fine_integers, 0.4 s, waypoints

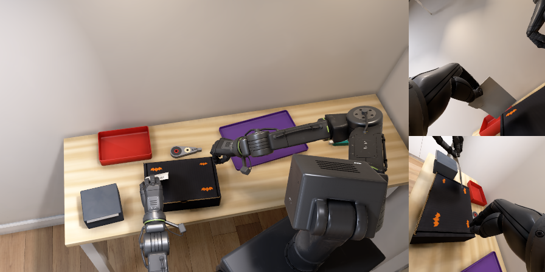R 474 -126 953, 9 6 -99, 82 56 10, 0, tips 12 34 105, 18 42 105, 3 41 105, -10 43 102, -23 44 92. L 498 89 988, 76 -35 -54, -49 23 -84, 0, tips 12 -37 103, 14 -44 105, 4 -44 104, -10 -38 101, -23 -41 92. Base. Camera -7 291 2054, 45 -33 -83, -54 -84 4
47405,-12624,95300,14395,27316,1424,0,1197,3431,10452,1810,4167,10538,342,4135,10473,-1036,4250,10240,-2344,4375,9189,49813,8924,98751,-12832,20039,-10889,0,1203,-3651,10304,1388,-4425,10494,359,-4373,10437,-1012,-3774,10109,-2313,-4077,9184,0,0,0

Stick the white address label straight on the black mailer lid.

47414,-12669,95282,14393,27318,1430,0,1306,3782,10323,1766,3900,10395,350,4051,10410,-1036,4275,10239,-2342,4370,9189,50516,-501,98735,-12176,20553,-11328,0,1437,-5211,9581,1648,-3084,9906,392,-3858,10166,-1010,-3760,10106,-2321,-4117,9183,2,-9,-1
